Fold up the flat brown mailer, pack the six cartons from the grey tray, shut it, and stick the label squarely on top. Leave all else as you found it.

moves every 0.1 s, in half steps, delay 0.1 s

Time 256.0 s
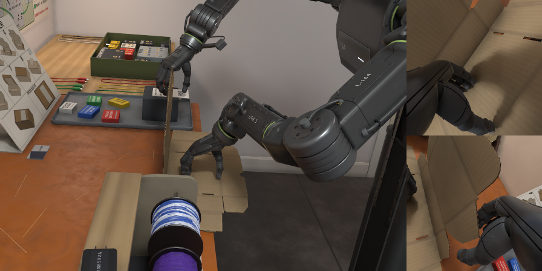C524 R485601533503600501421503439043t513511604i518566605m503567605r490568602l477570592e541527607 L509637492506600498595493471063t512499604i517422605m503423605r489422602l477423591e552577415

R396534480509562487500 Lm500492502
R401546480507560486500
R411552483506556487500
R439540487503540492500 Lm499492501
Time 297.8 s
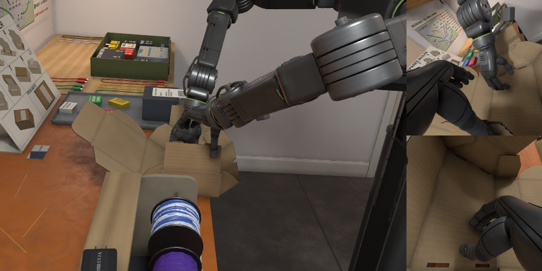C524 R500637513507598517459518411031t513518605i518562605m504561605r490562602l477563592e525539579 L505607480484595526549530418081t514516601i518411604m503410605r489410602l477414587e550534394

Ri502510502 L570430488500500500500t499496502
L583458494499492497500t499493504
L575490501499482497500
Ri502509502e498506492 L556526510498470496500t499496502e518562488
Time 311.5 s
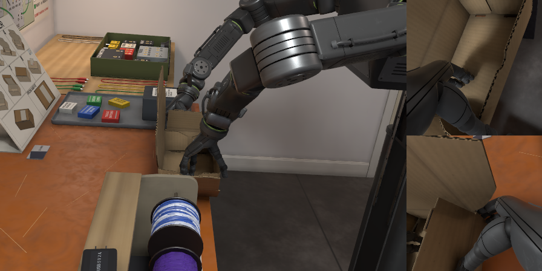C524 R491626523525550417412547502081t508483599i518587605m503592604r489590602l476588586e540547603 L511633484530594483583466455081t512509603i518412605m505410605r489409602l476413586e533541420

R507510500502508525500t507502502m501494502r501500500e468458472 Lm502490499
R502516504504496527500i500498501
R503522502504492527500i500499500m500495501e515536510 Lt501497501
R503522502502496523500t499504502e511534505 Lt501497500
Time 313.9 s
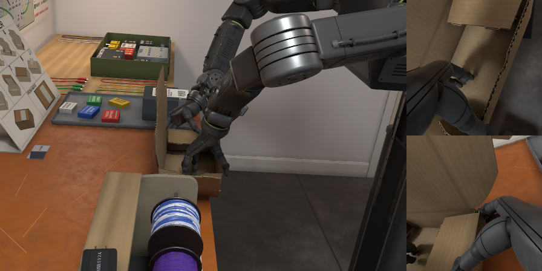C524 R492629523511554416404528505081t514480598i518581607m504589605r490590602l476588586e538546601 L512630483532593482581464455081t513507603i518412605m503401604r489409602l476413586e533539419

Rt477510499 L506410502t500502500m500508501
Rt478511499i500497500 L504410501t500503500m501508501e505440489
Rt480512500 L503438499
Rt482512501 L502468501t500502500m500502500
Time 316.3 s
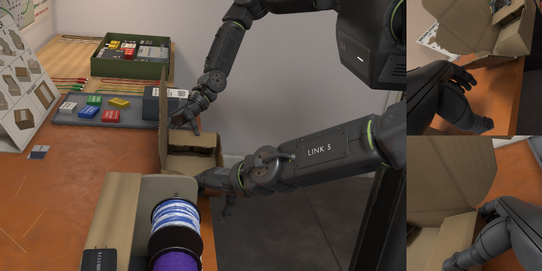C524 R493629523511554417404526504081t523492604i517584605m504589605r490590602l476588586e539547602 L511624436479597515568526431057t513495604i518426605m504426605r490425602l476424591e581541376

Rt490509502i499496501
Rt489508502
Ri499495502
Rt488508502i500493502
Rt487508502i500494501
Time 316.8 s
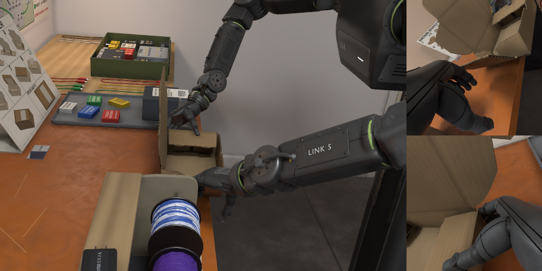C524 R493629523511554417404527504081t523491604i517584606m504589605r490590602l476588586e539547602 L511624436479597515568526431057t513495604i518426605m504426605r490425602l476424591e581542376

Rt487508502
Rt486508501 L498490513502504501500
Rt486508501i500496501 L494474534505508503500
Rt485507501 L491462554509512508500
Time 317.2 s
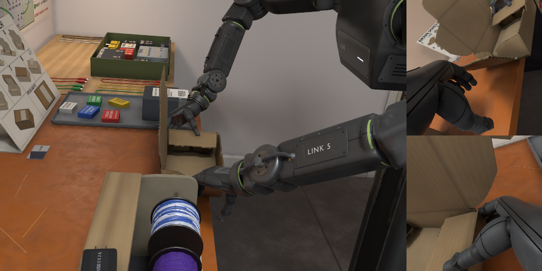C524 R493629523511554416404527504081t521490603i517583606m504589605r490590602l476588586e539547602 L511622439478596516567527430057t513495604i518426605m504426605r490425602l476424591e580541377

L492462564511514509500
Rt485507501 L493470569512516510500
L493476572512518510500
Rt485508501 L492486571512518510500
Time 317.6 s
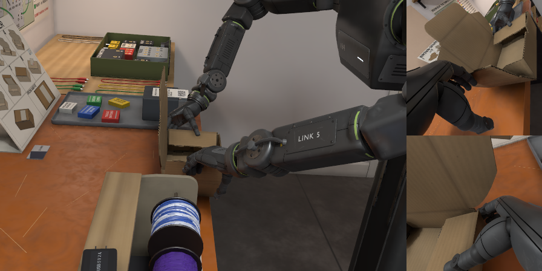C524 R492629523511554416404527505081t521490603i517582606m504589605r490590602l476588586e539547601 L509616449475594524559534427057t513495604i517426605m504426605r490425602l476424591e578542378

Rt484507501 L491492568511518509500
Ri500496501 L490500563512518508500
Rt484507500 L489504557510518507500
Rt483507500i500497500 L488510552510518507500
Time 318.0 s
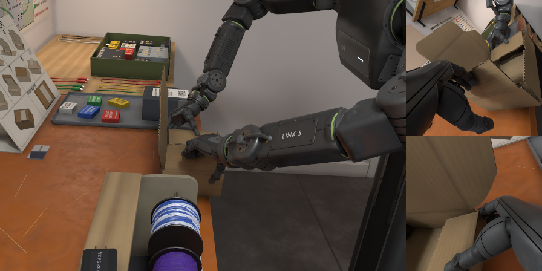C524 R492629523511554416404527505081t520490604i517582606m504589605r490590602l476588586e538547601 L507615461474591533549542424057t513495604i517426605m504426605r490425602l476424591e571545381

Rt483507500 L488518547510522507500i500499500
Rt485507500 L488528540507522507500
Ri501496501 L484536532505522510500
Rt484506500i501495502 L481538528500520514500
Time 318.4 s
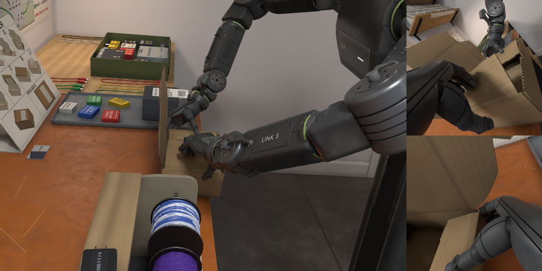C524 R492629523511554416404527505081t519490603i517582606m504589605r490590602l476588586e538547601 L505619469475587542537549421056t513495604i517427605m504426605r490425602l476424591e563548386

L481534526497518515500i501498500
Rt484506500i500496501 L483522527495520518500
Rt485506499i500496500 L488512530495524518500
Ri500498500 L491506528487522516500i500499501
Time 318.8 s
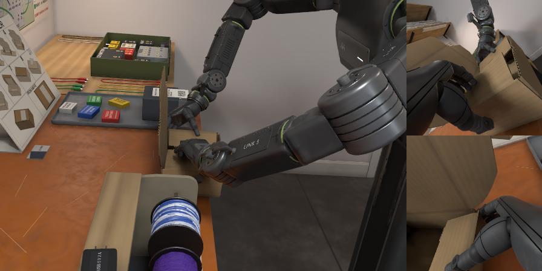C524 R492629523511554416404527505081t519489603i518582606m504589605r490590602l476588586e538546601 L501624474471585545519551416057t513495604i518425605m504426605r490425602l476424591e555552393

Rt485506499 L493506522473516511500i500500501
Rt487505500 L495508516461510508500
Rt490505500 L495510511456506505500
Rt491504500 L496508507463504505500i500501500
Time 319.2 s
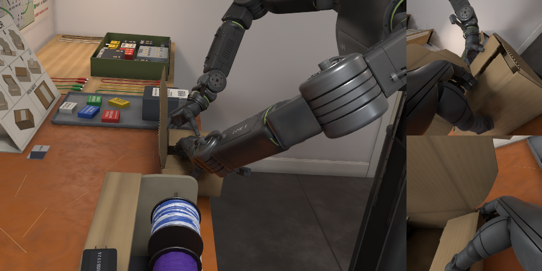C524 R492629523511554416404527505081t519490603i518582606m504589605r490590602l476588586e538546601 L500626477470589534509538408058t513495604i518424606m504426605r490425602l476424591e550549396

Rt492504500 L498504503477502502500
Li500501499
Li500502499
hold
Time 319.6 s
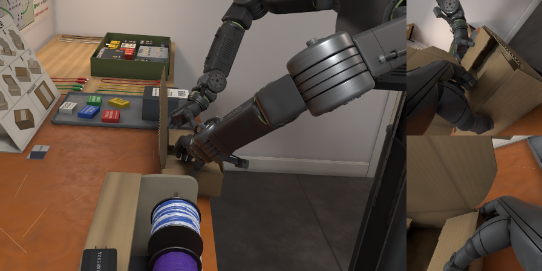C524 R492629523511554416404526505081t521490602i518582606m504589605r490590602l476588586e538547601 L499627477469592522508526404058t513495604i518425605m504426605r490425602l476424591e546543400

Ri499498501
hold
Li499502501
Ri499496500 L503502499i499503501
Ri499497500
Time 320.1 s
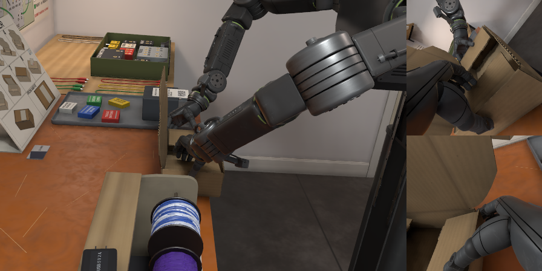C524 R492629523511554416404526505081t521489602i518584606m504589605r490590602l476588586e538547601 L499627477469592522508526404057t513495604i518425605m504426605r490425602l476424591e545542400

Ri499499500 L503500499
hold
hold
Ri500499500 Li501502500
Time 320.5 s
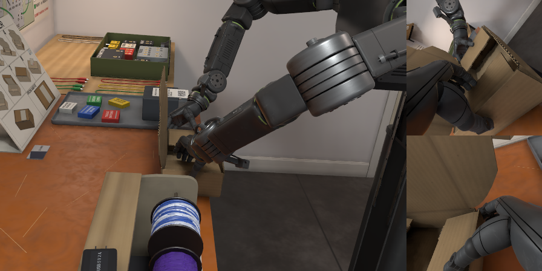C524 R492629523511554416404526505081t521490602i517583606m504589605r490590602l476588586e538547601 L500627477469592522508526404057t513495604i517426606m504426605r490425602l476424591e546543400

L502502501497500501500t500497500i501503500m500503500r500503500l500503500
L500512500486502496500t500495500i501508500m500505500r500509500l500505500
L499520497477504492500t500495500i500510500m500505500r500505500l500505500
L498524496471506490500t500501500i500504500m500505500r500505500l500505500
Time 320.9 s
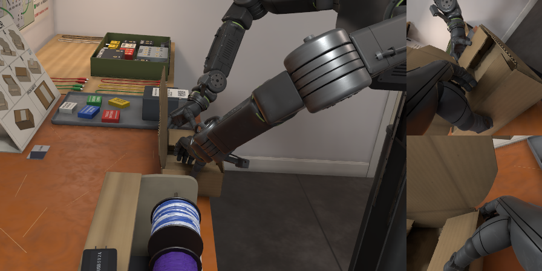C524 R493629523511554417404526505081t521490602i517583605m504589605r490590602l476588586e538547601 L500628477470594518507521403051t513493604i518428606m504429605r490431602l477428592e545542401

Ri501498501 L498526496469506492500i500498500m500505500r500503500l500505500
L498526496474506495500t500492500i500503500m500501500r500503500
L497526498481504497500
L498524499487504498500
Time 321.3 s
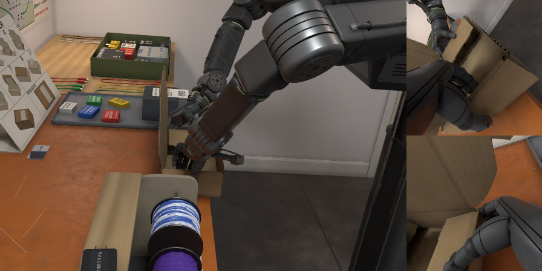C524 R492630523511554416404526505081t522490602i518584606m504589605r490590602l476588586e538547601 L499633476475597503504504400043t513487605i517431606m503433605r490435602l477433591e536534413

Ri500498500 L500522500491502499500t500494499i500505499m500503499r500504500l500503500
L502516501t500494499i500506499m500504499l500504500
Ri500499500 Lt501494499i500506500m500504500r500504500l500504500
Lt501492499i500505500m500503500r500503500l500503500
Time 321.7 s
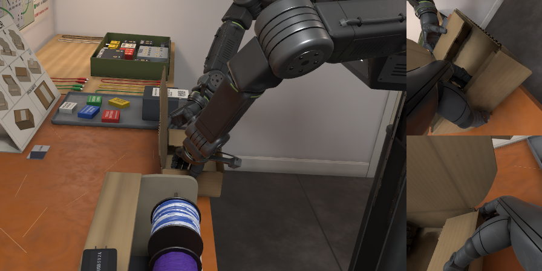C524 R493630523511554417404526505081t522490602i518583606m504589605r490590602l476588586e538547601 L499636475476597499503500400037t512484604i517435605m504435604r490438602l477437591e534534416

Lt501490499i500505500m500503500
Lt501489499i500505500m500504500r500502500l500502500
Lt501488498i500505499r500502500l500502500
Ri500498501 Lt501491498i500504499r500502500l500502500
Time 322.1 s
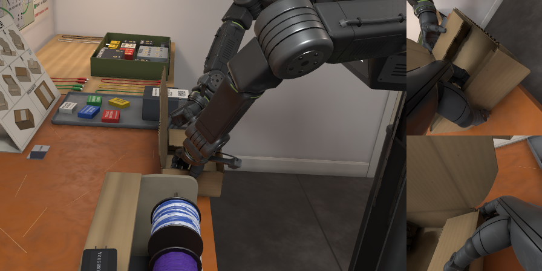C524 R493629523511554417404526505081t521490602i518583606m504589605r490590602l476588586e538547601 L499636475476597499503500400031t512482604i517438605m504439605r490441602l477440591e534535416

Lt502486497i500506499m500503500
Ri499498500 L501498498t502486497m500503499
L501496496504500501500t502484496i500508499m500505499r500503500l500503500
Ri500500499 L502494494t502484496i500508499m500506499r500503500
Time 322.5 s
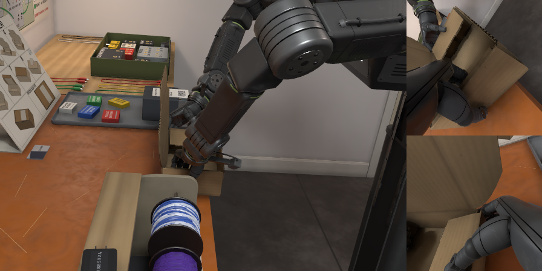C524 R493630523511554417404527504081t520488602i517582606m504589605r490590602l476588586e539547601 L499637475476597499503500400024t513477604i517441605m504441605r490443602l477441591e534535416

L503494492507500500500t502484495i500510498m500507498r500504499l500503500
Ri501505499 L501494491507500500500t502483495i500511497m500508498r500505498l500503500
Ri500506499 L499496490507500500500t502482494i499512497m500508498
Ri500505499 L499496490t502481494i499513497m500509498
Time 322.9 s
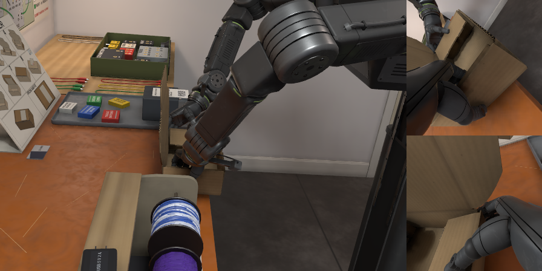C524 R493630523511554416404527504081t520489602i518585605m504589605r490590602l476588586e539547602 L499636474476597503503504400020t513475603i518442605m503442605r489444602l477445592e536535413

L499496490504500501500t502481493i499513496m500509497l500502500
Ri500501500 Lt502481493i500513496m500510497l500502500
Lt502481492i500513496r501504499l500503500
Lt502482493m501509497l500502500
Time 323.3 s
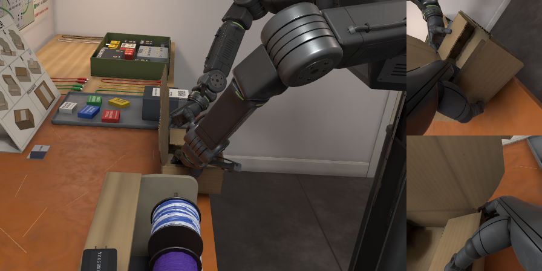C524 R493629523511554417404527504081t520489602i517589604m504589605r490590602l476588586e539547602 L499635473476597505503506400008t513469602i518448604m503448604r489446601l477447592e537536411

Lt502483493i499510497m501508497l501503499
Lt502482492r500501500l501503499
Lt502480491i499512496m500509497
Lt503478489m500510496r500502500l500502500
Lt503477489i500513495
L503496499t503475487i500514494m500511495r500503499
Lt503474487i499515494l501503499
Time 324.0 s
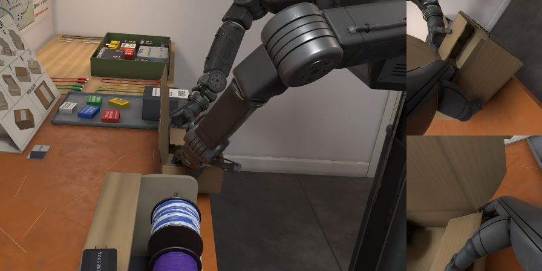C524 R493630523511554417404527504081t520488602i517589604m504589605r490590602l476588586e539547602 L499635473476597505503506400004t513467602i518451604m504450604r490448602l477448592e537536411

Lt504473486m501512495r500503499l501504499
L500498500t504472485i499516493m501512494
Lt504471484i501517493m501513494r500503499
Lt504472484i502516493m500511494
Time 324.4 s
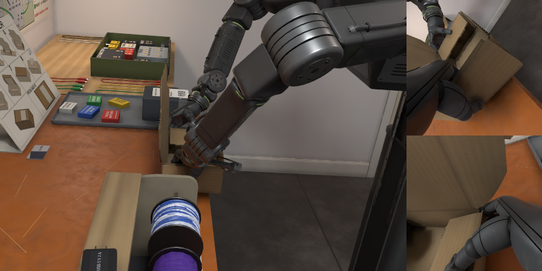C524 R493630523511554417404527504081t519488602i517589604m504589605r490590602l476588586e539547602 L499635473476597505502506400004t512467603i514451604m503451605r490449601l477449592e537536411

L501502498506498506500t503479490i503512496m501509496r500502499l501503499
L501506498514496512500t502485494i502508497m501507497r500501500l501502500
L502510497520496518500t502489496i502506498m501506497
L502512497522496521500t501492497i501503499
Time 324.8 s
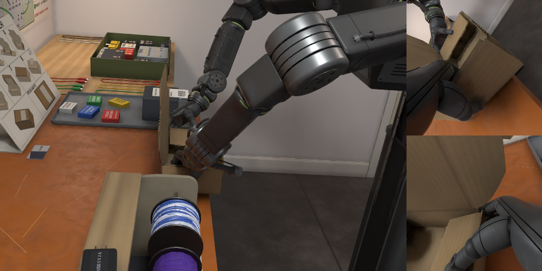C524 R493630523511554417404527504081t520488602i517589604m504589605r490590602l476588586e539547601 L499636473472596509503511401004t513468603i517452605m504451605r490449602l477448592e538539409

L499512497522494521500t500493498i500501499m500505497r500501500l500503499
L499512497522494521500t500494499i500501500m500505498
Rt492505501 L499516494522494521500t500494499i500499501m500504499
L499516494520494520500t501494499m500503499
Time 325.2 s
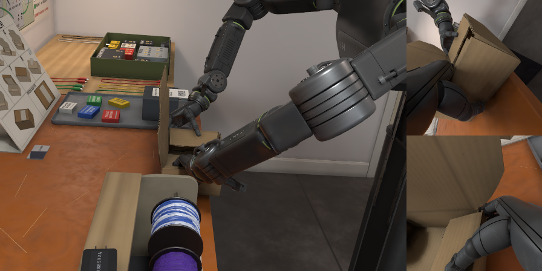C524 R493629523511554417404526504081t520489602i517589604m504589605r490590602l476588586e538547601 L498637473461590521503524403006t512471604i518452605m504451604r490449602l476447592e548552400

L499516494515496517500t502494498i500502499m500502499r500500499l501503499
Ll501503499
L499516494506498506500t502493498m500501500r500501500l501503500
Lr500499500l500502500
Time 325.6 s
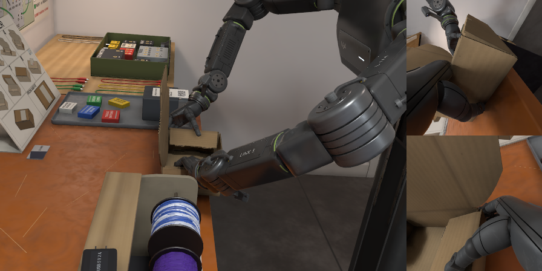C524 R493630523511554416404526505081t520490602i517589604m504589605r490590602l476588586e538547601 L498638473454585526503530405006t512471604i518453604m504451605r489448602l477444592e555560397

hold
L498514496r500501500
L496510499501506496500t503487496i499504499m500504499r500501500
L493504500495510485500t504479492i499508497m500506498r500502499
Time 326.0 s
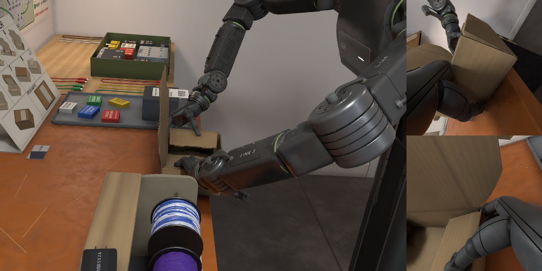C524 R493630523511554416404526505081t520490602i517589604m504589605r490590602l476588586e538547601 L498638473454585525504530405006t511470603i518452604m504450605r489447602l477443592e555560397

L491502499495510485500t504479491i499509496m500506497r500503499
L493502500497506491500
Lr500502500
hold
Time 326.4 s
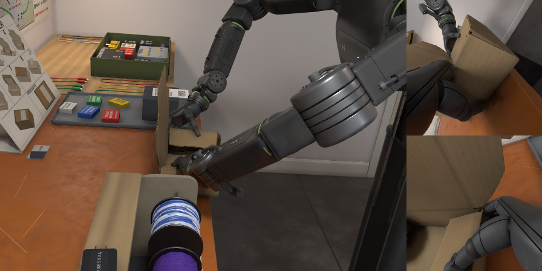C524 R493630523511554417404527505081t520489602i517589604m504589605r490590602l476588586e538547601 L497638473462589524501526404005t512469603i517453604m503451605r489448602l477444592e549554400

hold
R498494513502500497500
R497488527504502493500e516488523
R495480540505500492500
R496476543507496493500
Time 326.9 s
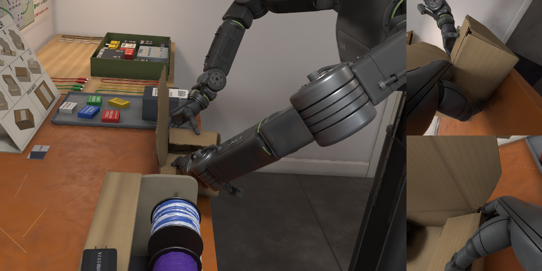C524 R492629525512555417404529505081t519490603i517589604m504589605r490590602l476588586e539546602 L497638473462589524501527404005t512469603i517452604m503451605r489448602l477444592e549554400

R495472547510488499500t494504500
R494468549513480506500t496503500
R497466556514474512500
R499466557515472514500t500501500
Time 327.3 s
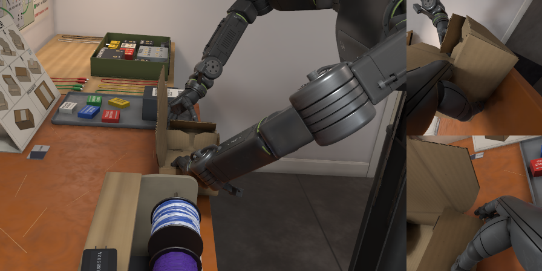C524 R492624534519560422404529500081t511493602i517589604m504589605r490590602l476588586e548546612 L497638473462589524501527404005t512469603i517452604m503451605r489448602l477445592e549554400

R500474543510480511500t501497501
Rt502496501
Rt500497500
Rt501499500 Lt503481492r501503499l500503499
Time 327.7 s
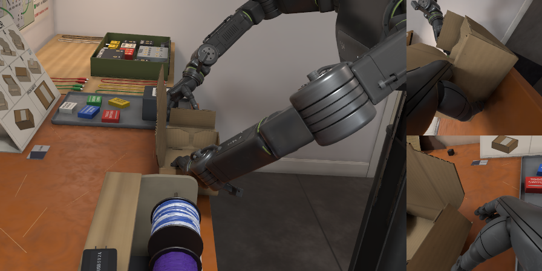C524 R492620541523565428403524491081t512491603i517589604m504589605r490590602l476588586e554548616 L497638473462589524501527404005t512469603i517452604m503451605r489448602l477445592e549554400

hold
hold
Lt502481492i500510496r500502500l500501500
R502498497
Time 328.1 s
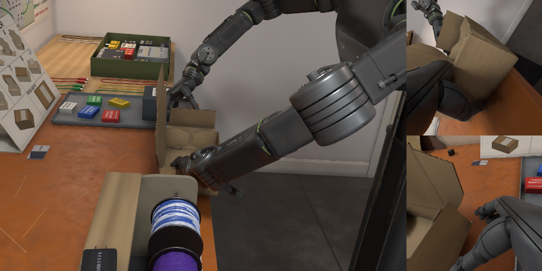C524 R491620541523565428403524491081t513490603i517589604m504589605r490590602l476588586e554548616 L497638473462589524501527404005t512469603i517452604m503451605r490448602l477446592e549554400

R504498498
hold
hold
Lr500503499
hold
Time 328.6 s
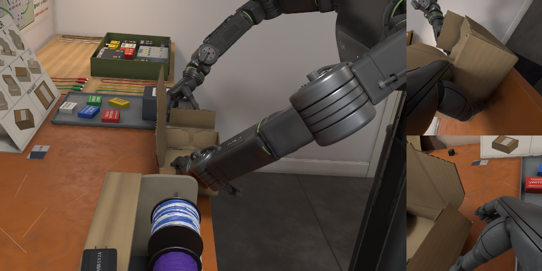C524 R492620541523565428403524491081t513490603i517589604m504589605r490590602l476588586e554548616 L497638473462589524501527404005t511469603i517452604m503451605r489448602l477445592e549554400

hold
R505492503510486514500t500505501i500495501m500495500r500495500l500496502
R510486507517474528500t500510501i500489501m500489500r500489500l500492504
R515482510524466537500t500512501i500487501m500488500r500489500l500492504
R517482511525464538500t500505500i500496500m500490500r500490500l500494503
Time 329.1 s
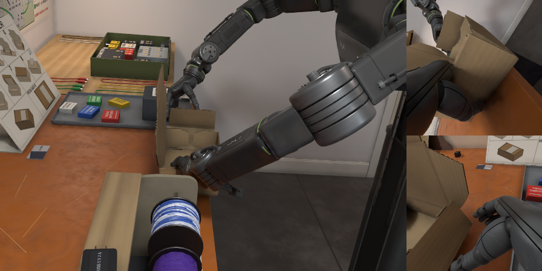C524 R493619542523572434403515483071t513497605i517580606m504581605r490582602l476582589e554547616 L497638473462589524501527404005t511469603i517452604m503451605r489449602l477445592e549554400

R516482513527464539500t500504500i500496500m500495500r500496500l500499501
R514480512525464538500t500504500i500499500m500499500r500497500l501497501
R515482510525464538500t500518500i500491500m500497500
R517484506524462540500t500501500i500501500m500499500
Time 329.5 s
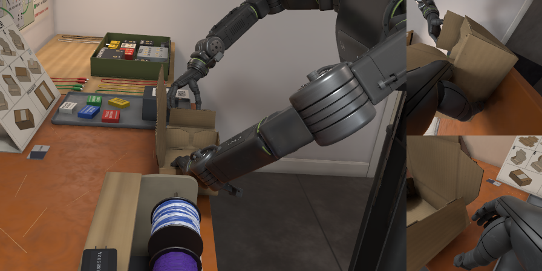C524 R495616545515587454409495460054t513507605i517574606m504574605r490575602l477576591e558544619 L497638473462589524501527404005t511469603i517452604m503451605r489449602l477445592e549554400

R514490504524462540500t500512499i500494500m500496500
R512496500523462539500t500493500i500502500m500501500l499501500
R508500495520462539500
R507502493520462539500
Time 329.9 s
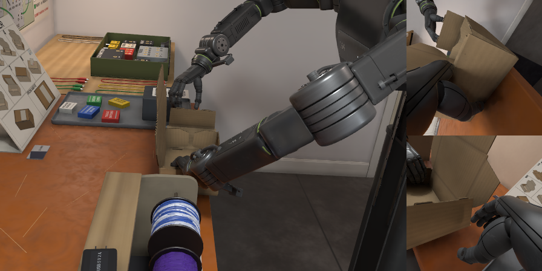C524 R496615546504594467422482440050t513510605i517572606m504573605r490575602l477575592e560543620 L497638473462589524501527404005t511469603i517452604m503451605r489449602l477445592e549554400

R507502493520462539500
R507504493518464535500
R506502494512474525500
hold
